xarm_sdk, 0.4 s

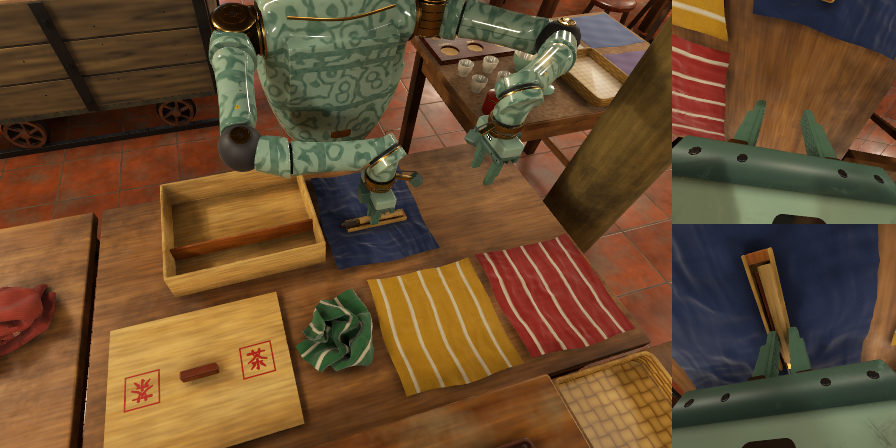R 450 -3 37, 1 -1 -100, 100 -1 1, 14. L 480 243 163, 0 -1 -100, -100 0 0, 46. Base. Camera 1003 -285 813, -57 19 -80, 28 96 3
right.set_servo_cartesian([449.7, -3.3, 36.9, 179.7, 0.4, 89.6])
right.set_gripper_position(105)
left.set_servo_cartesian([480.5, 242.9, 163.2, 180.0, -0.3, -90.2])
left.set_gripper_position(357)
base.move(0.0, 0.0, 0.0)

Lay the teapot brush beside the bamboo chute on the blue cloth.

right.set_servo_cartesian([449.6, -3.3, 33.3, 179.7, 0.4, 89.6])
right.set_gripper_position(69)
base.move(0.0, -0.1, 0.0)
